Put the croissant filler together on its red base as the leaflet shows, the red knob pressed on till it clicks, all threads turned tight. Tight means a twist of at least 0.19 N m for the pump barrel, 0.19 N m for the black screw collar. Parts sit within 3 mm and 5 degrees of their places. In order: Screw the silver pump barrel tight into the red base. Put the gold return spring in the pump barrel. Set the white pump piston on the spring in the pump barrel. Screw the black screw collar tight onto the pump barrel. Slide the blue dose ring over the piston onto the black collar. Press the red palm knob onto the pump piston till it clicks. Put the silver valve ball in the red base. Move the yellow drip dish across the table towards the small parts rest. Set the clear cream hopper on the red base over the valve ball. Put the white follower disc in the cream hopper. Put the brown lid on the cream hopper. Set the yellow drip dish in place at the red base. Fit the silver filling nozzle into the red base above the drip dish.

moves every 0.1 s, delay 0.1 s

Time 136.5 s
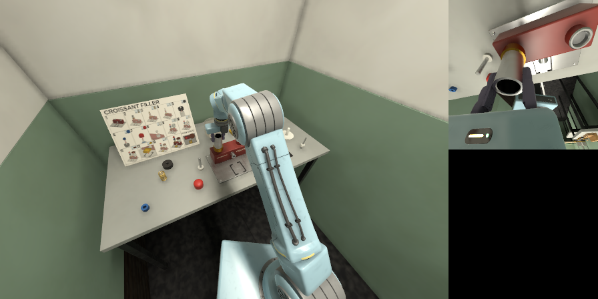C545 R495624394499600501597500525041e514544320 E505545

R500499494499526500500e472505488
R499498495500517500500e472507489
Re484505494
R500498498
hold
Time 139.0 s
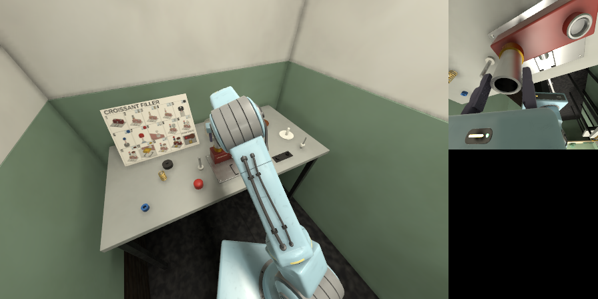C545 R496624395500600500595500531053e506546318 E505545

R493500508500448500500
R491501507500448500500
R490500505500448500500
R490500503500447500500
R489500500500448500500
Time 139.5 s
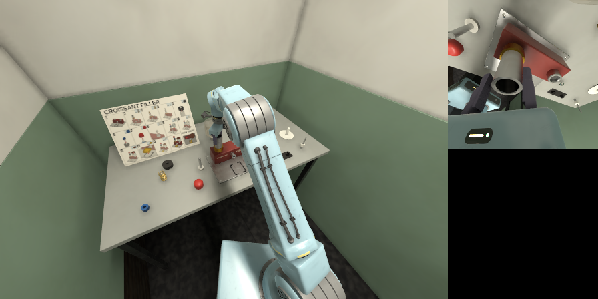C545 R491624399499600501527500596053e513547323 E505545

R489500498500448500500
R490500497500448499500
R491500495500448499500
R491500492499447500500
R494500491499448500500
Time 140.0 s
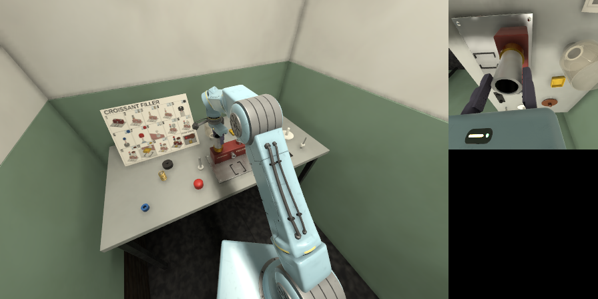C545 R486624397500600501434499575053e517548325 E505545

R496500490500448500500
R497500490500449500500
R499500489500448500500
R502500489500447500500
R504500490500448500500
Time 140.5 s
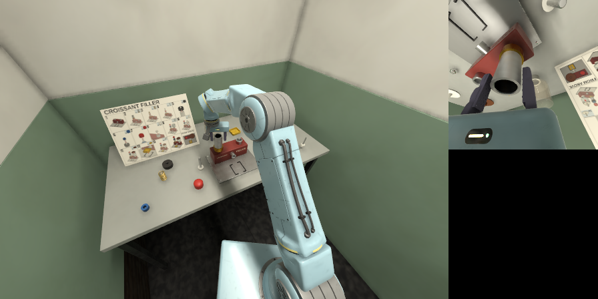C545 R484624393500600500400500498053e523545325 E505545

R506500491500448500500
R507501492500448500500
R509500493500448500500
R510500496499448500500
R511500498499449500500
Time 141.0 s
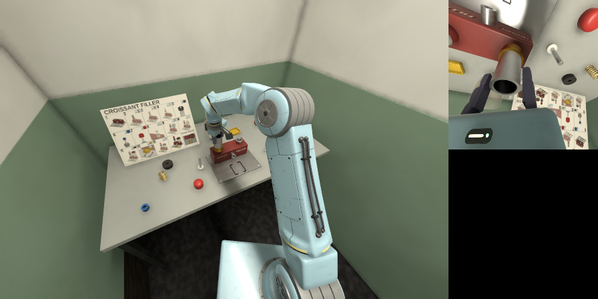C545 R487624387499600501456500410053e532542325 E505545

R511500500500447500500
R510500501500448500500
R510500503500449500500
R509501505500450500500
R508501507500450500500e516509510
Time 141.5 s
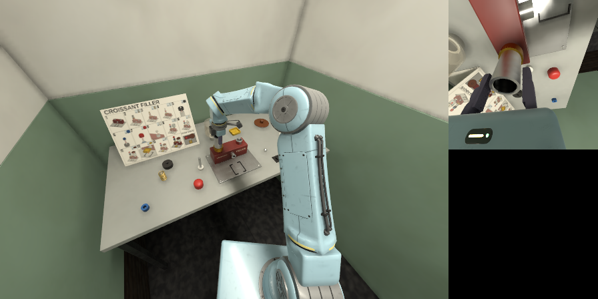C545 R493624388500600500549500413053e541543327 E505545

R506500509499450500500e517512513
R505500508499458500500e514511512
R502500506500468500495e508508508
R499500504500482500500
R497500502500493500483
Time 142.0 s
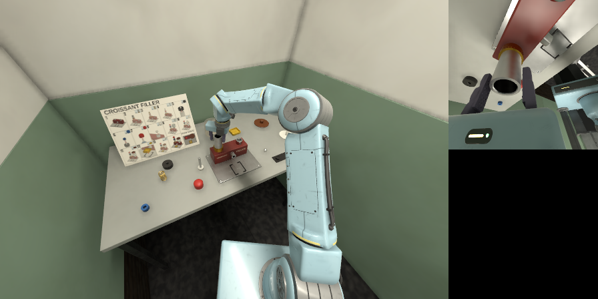C545 R496624391499600500597501476051e548548333 E505545

hold
hold
hold
hold
R500500500500501500490
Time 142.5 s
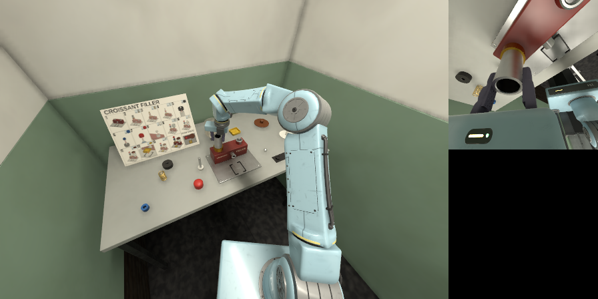C545 R495624392499600500598501482041e548549333 E505545

hold
hold
R499500498500511500500
R498500496500525500500
R497500494500537500500e485489490
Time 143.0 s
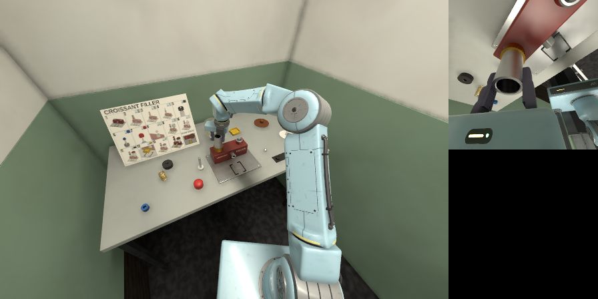C545 R495624392499600500597501475041e547548333 E505545

R495500493500546500500
R494500494500549499500
R493500494500551499500
R492500496500552499500
R492500497500552499500
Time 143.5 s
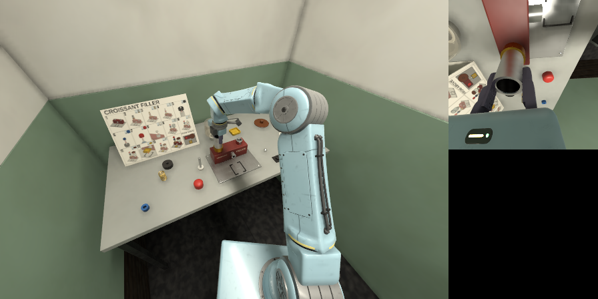C545 R492624388499600500547501412041e540544328 E505545

R491500499500553499500
R492500501500554500500
R492499502500554500500
R493499504500554500500
R494499505500556499500
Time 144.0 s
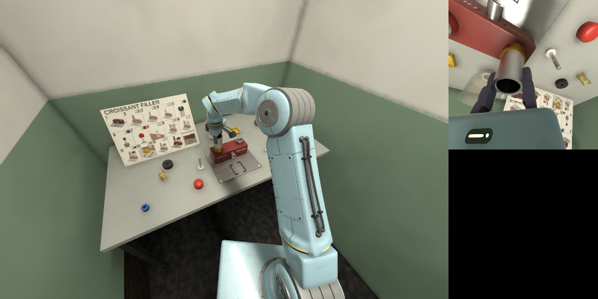C545 R487624389499600500451500413041e530543325 E505545

R495499507500556499500
R497499508500556500500
R498499508500556500500
R500499508500556500500
R502499508500557500500
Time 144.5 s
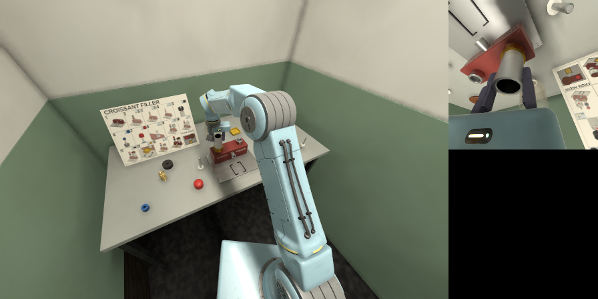C545 R485624393499600500400499498041e521545324 E505545

R504499507500556500500
R506499506500557500500
R507499505500557500500
R508499503500556500500
R509499501500556500500
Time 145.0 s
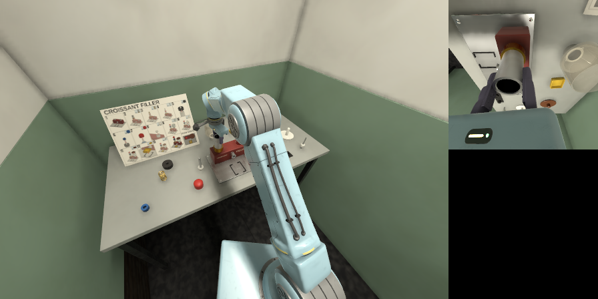C545 R487624397499600500449499586041e515548324 E505545

R509499499500556500500
R509499497500555500500
R509499495500557500500
R508499494500556500500
R506499492500556500500
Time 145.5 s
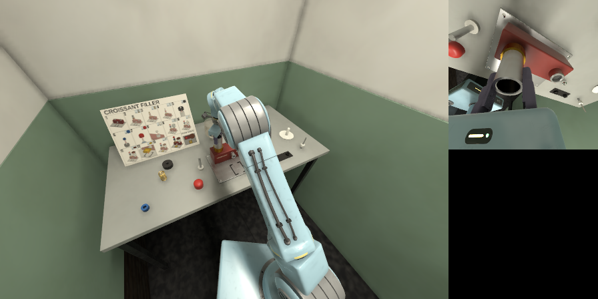C545 R493625397500600500549500587041e509548321 E505545

R505499491500555500500
R503498490500555500500e487499489
R501498490500550500500
R500498492500539500500e483503490
R499498494500526500500e483505492
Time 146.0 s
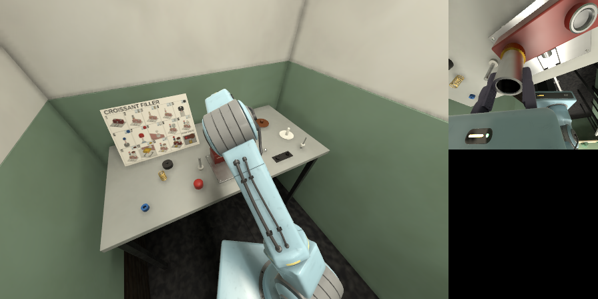C545 R495625393500600500600500504041e501547315 E505545

R500498497500512500500e491503496
hold
hold
R500498499500499500512
hold
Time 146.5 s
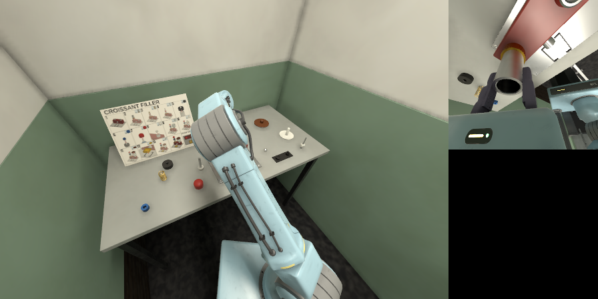C545 R495625392500600500598500480041e497549313 E505545

hold
hold
R501501501500495500500e499502501
R503501503500485500500e498504503
R503500506500472500500
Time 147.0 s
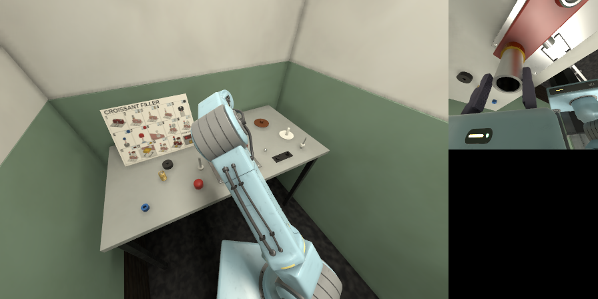C545 R495624392500600500599500483053e496549313 E505545

R501500509500459500500
R498500510500450500500
R495500510500447500500
R494499509500448500500
R493499507500448500500
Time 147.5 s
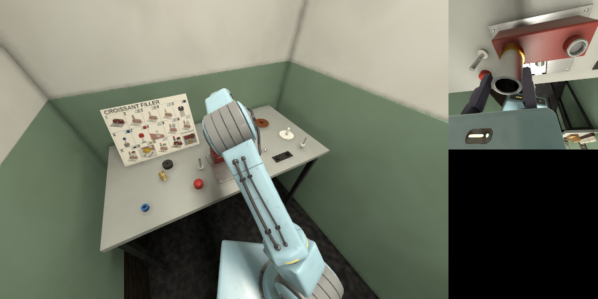C545 R495624396500600500583500556053e503549318 E505545

R491500505500448500500
R489500504500447500500
R489500502500448500500
R489500500500449500500
R490500498500448500500
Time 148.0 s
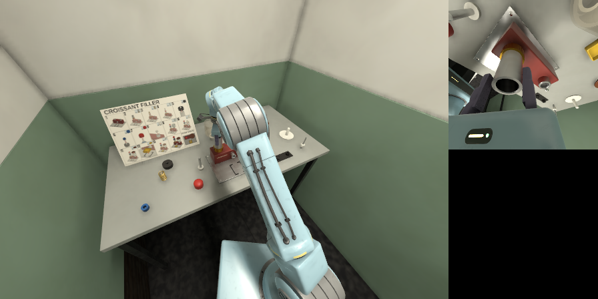C545 R490624399499600501500499600053e509549322 E505545

R490501496500447500500
R491501494500448500500
R493500492500448499500
R495499490500448499500
R496500489499448500500
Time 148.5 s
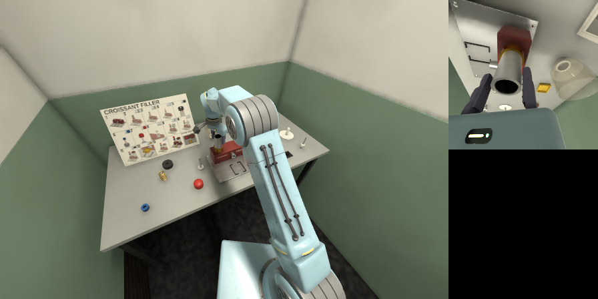C545 R485624396500600501416499555053e514547324 E505545

R498501490499449500500
R500501489500448500500
R503499489500448500500
R505499490500447500500
R506501492500448500500
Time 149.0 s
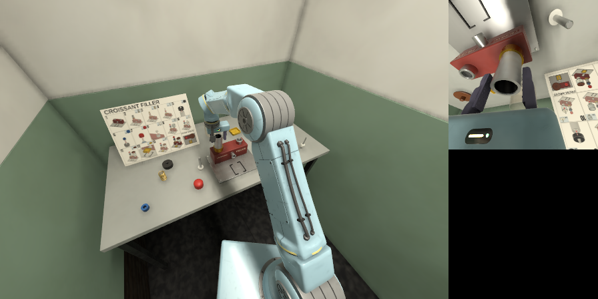C545 R484624390500600500408500461053e521544323 E505545

R508500493500448500500
R510500494500448500500
R510500496500448500500
R510500498499448500500
R511501500499448500500
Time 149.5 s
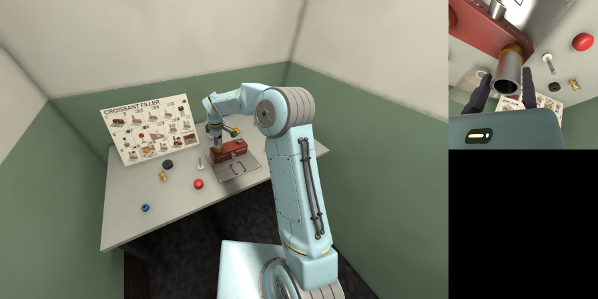C545 R489624387499600501481500402053e531541324 E505545

R511501503500448500500
R510500505500447500500
R509500506500448500500
R507500508500449500500
R506500508500453500500
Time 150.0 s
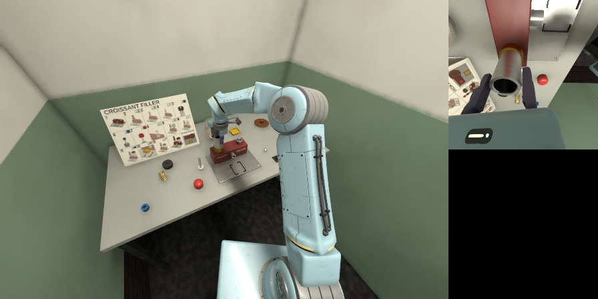C545 R494624389500600500571500430053e540543327 E505545

R503501507499464500500e512509510
R501500505500475500495e509508508
R499500504500488500500
R497499501500497500481
hold
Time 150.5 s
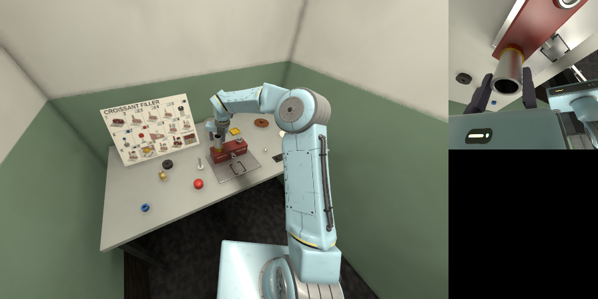C545 R496624392500600500598501481048e545547331 E505545

hold
hold
hold
R500501500500500500490
hold
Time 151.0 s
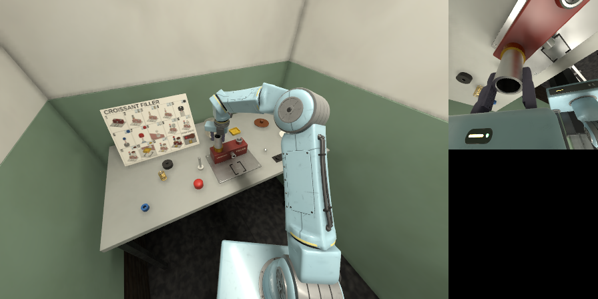C545 R495624392499600500598501481041e544547331 E505545

hold
R499501498500512500500
R498501496500525500500
R497501494500537500500
R495501493500546500500
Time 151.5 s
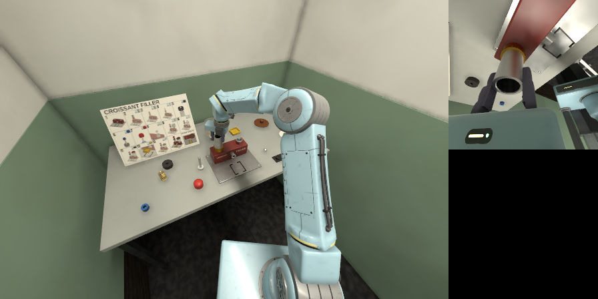C545 R495624391499600500593501464041e543546330 E505545

R494500493500550500500
R493500494500551500500
R492500496500552500500
R492500497500553499500
R491500499500554499500
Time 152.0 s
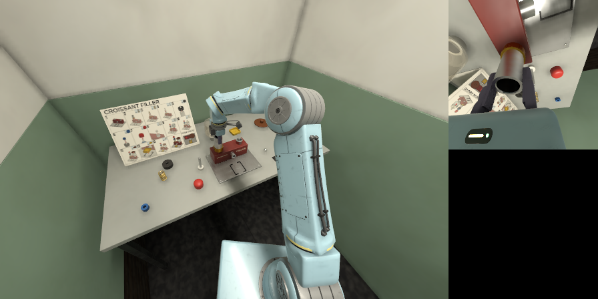C545 R491624388499600500528500404041e536543326 E505545

R492500501500554500500
R492500502500554500500
R493500504500554499500
R494500505500554499500
R495500506500555500500
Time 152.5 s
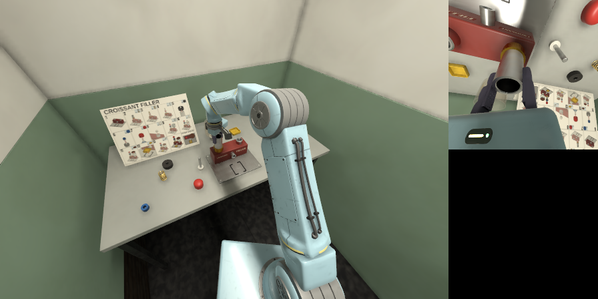C545 R486624389499600500434500425041e527543324 E505545

R497500507500555500500
R499500507500554500500
R500500507500555500500
R502499507500555500500
R504499506500554500500
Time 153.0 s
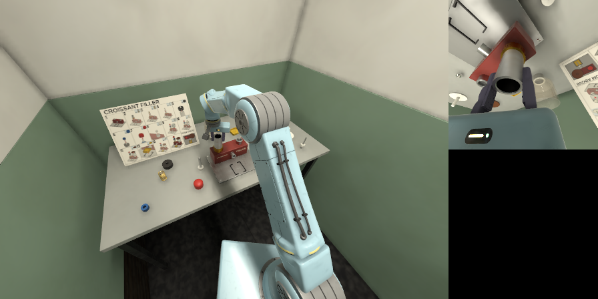C545 R485624394499600500401499516041e518546324 E505545

R505499506500554500500
R506499504500555500500
R507499503500555500500
R508499501500554500500
R508499500500554500500
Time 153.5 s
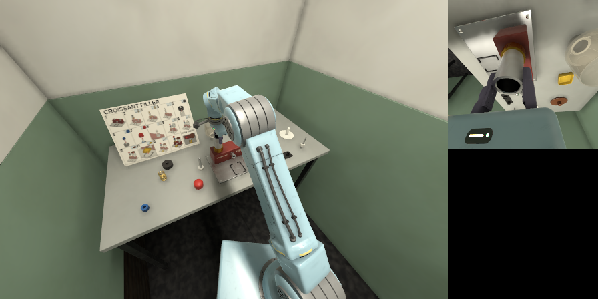C545 R488625398499600500462499592041e512548323 E505545

R508499498500554500500
R508499496500554500500
R507499494500554500500
R506499493500553500500
R505499492500554500500
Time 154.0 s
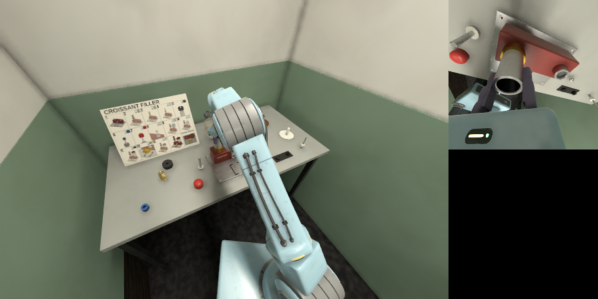C545 R493625397500600500550500587041e506548320 E505545

R503499491500553500500
R502499492500544500500
R501499494500533500500
R500499495500524500500
R500499496500519500500
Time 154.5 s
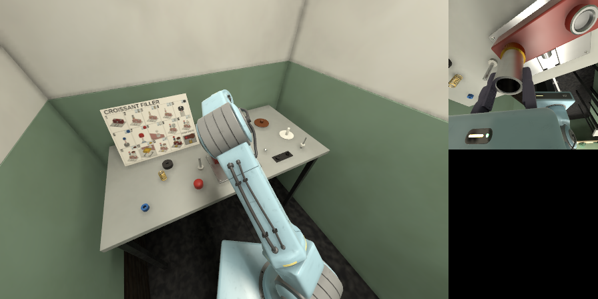C545 R495625393500600500600500509041e499549315 E505545

R500499497500515500500
R500499498500511500500
R500499499500508500500
R500499499500507500500e492504498
hold
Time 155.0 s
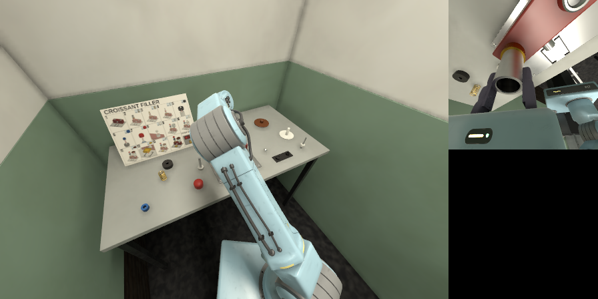C545 R495625392500600500599500485041e496550314 E505545

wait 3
R500498500
hold
hold
R500498500500501500511
R501498499500500500500e495502498
R502499499e493504498
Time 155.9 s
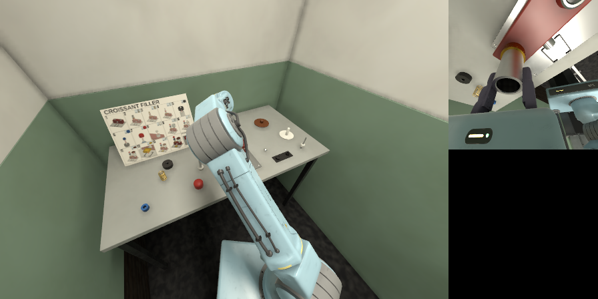C545 R495625392500600500598500482041e494551313 E505545

R503502499e494504499
hold
hold
hold
hold
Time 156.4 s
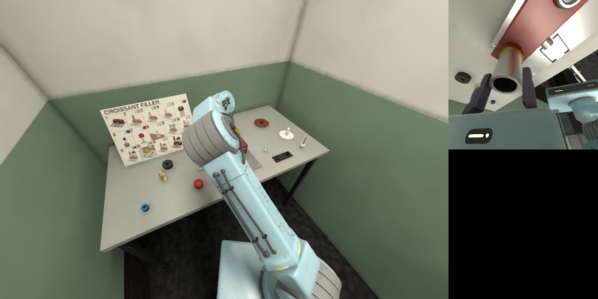C545 R496625392500600500598500482052e492552313 E505545

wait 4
R499499500
R499496500
R500490500
R500484500
R498480499500499500500
R494478497500496500495
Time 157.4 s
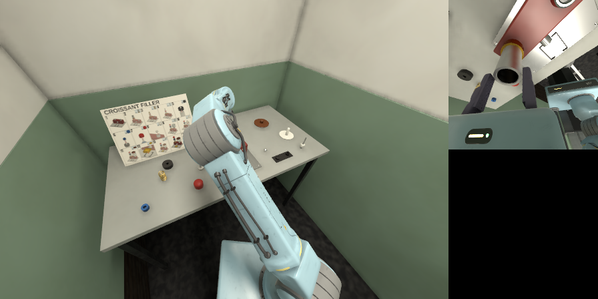C545 R496620392500600500598500482052e493551312 E505545

R485482494500492500500
R476491491500488500500
R466503488500483500500
R460511486500479500500
R456516484500476500500
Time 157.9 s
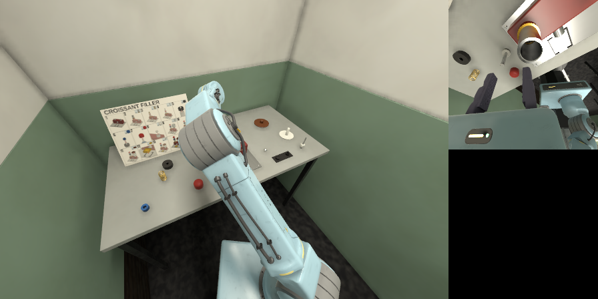C545 R483615387500600501600500505047e492548307 E505545

R454519483500475500500
R454520483500476500500
R454520483500475500500
R454519483500475500500
R455519484500476500500
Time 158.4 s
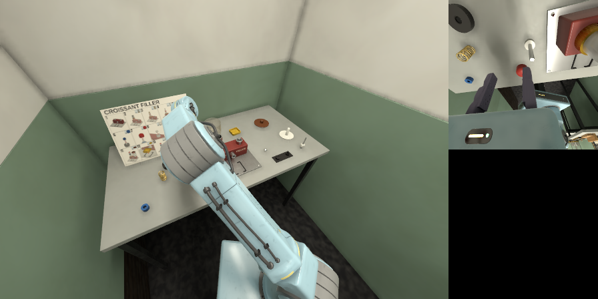C545 R459625377500600501587500549047e484551303 E505545

R454520483499476500500
R454519484500476500500
R456517484500477500500
R458516485500478500500
R467512488500483500500
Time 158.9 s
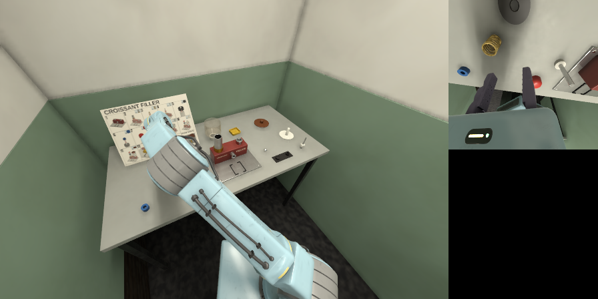C545 R434635368500600500557500582047e476560301 E505545

R475510490500487500500
R485506494500492500500
R492503498500496500500
hold
hold
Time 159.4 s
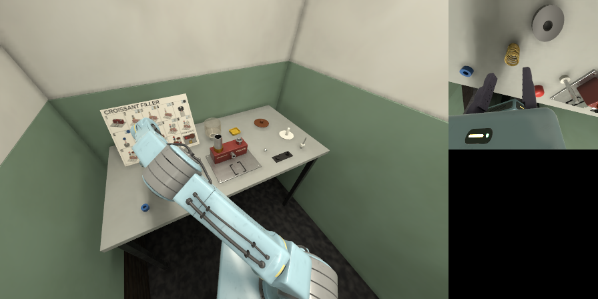C545 R424639365500600500541500591047e471566301 E505545

hold
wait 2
R499502499
R499506498
R498514498
R498520498500499501500
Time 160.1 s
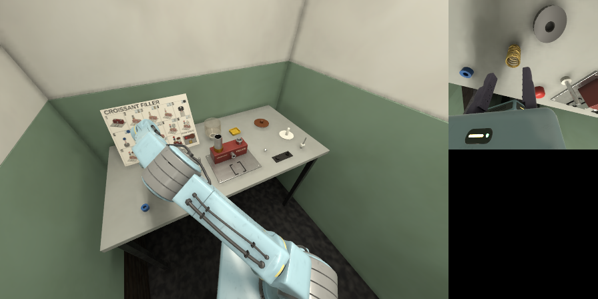C545 R424641364500600500542500591047e471566301 E505545

R498521499
R499517499
R500512500
R500506500500500500488
R500502499
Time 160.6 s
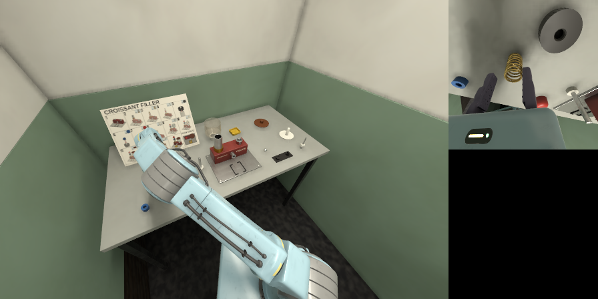C545 R423650363500600500541500591047e469570302 E505545

R499500498500500500479
hold
hold
R500500500
R500500500500500500495
hold
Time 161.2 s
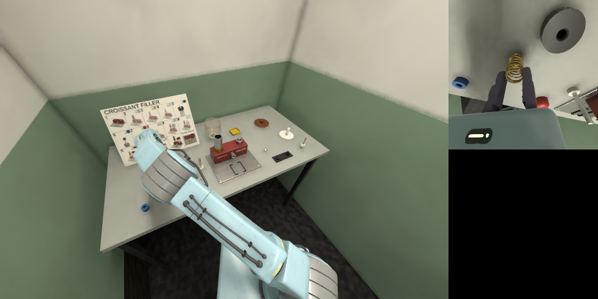C545 R423650363500600500541500591028e469570301 E505545

hold
R500498500
R500496500
R502491501500498500500
R504486502500496500500
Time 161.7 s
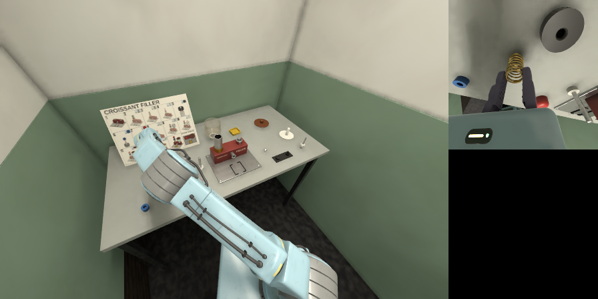C545 R423649363500600500540500591027e469569301 E505545

R510480505499490500500
R516476508499482500500
R524473512500474500500
R530473515500467500500
R534473517500462500500
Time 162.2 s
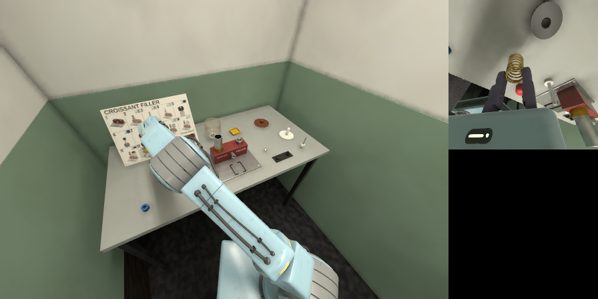C545 R430638367499600500515500599027e476561304 E505545

R535472518500460500500
R535472518500460500500
R536473519499460499500
R536473519499460499500
R535473519500460500500
